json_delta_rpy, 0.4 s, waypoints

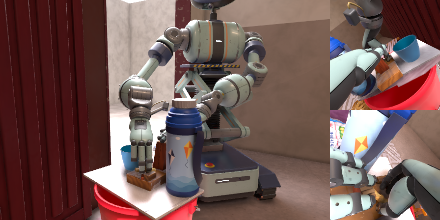R 616 -456 371, 0 -1 -100, 99 -15 0, 27, tips 15 25 124, 24 68 125, 6 67 125, -10 40 65. L 529 -327 387, 17 -26 -95, -52 80 -31, 30, tips 55 -104 75, 27 -144 97, 4 -153 102, -17 -145 98. Camera 1241 -551 634, -96 23 -16, 23 97 1

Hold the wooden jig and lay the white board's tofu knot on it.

{"right": {"position": {"x": 0.6, "y": -0.9, "z": 34.6}, "rotation": {"roll": 0.0, "pitch": 0.3, "yaw": 0.0}, "grip": 0.39, "thumb": {"thumb_x": -0.4, "thumb_y": -5.8, "thumb_z": 0.6}, "index": {"index_x": 0.0, "index_y": 7.1, "index_z": 0.0}, "middle": {"middle_x": 0.0, "middle_y": 7.8, "middle_z": 0.2}, "ring": {"ring_x": 0.0, "ring_y": -0.1, "ring_z": 0.5}}, "left": {"position": {"x": -0.9, "y": 1.8, "z": -2.6}, "rotation": {"roll": 0.7, "pitch": 0.6, "yaw": 1.0}, "grip": 0.27, "thumb": {"thumb_x": 0.8, "thumb_y": 0.3, "thumb_z": 0.4}, "index": {"index_x": 0.0, "index_y": 0.1, "index_z": 0.2}, "middle": {"middle_x": 0.2, "middle_y": 6.8, "middle_z": 7.5}, "ring": {"ring_x": 0.2, "ring_y": 0.3, "ring_z": 0.2}}}
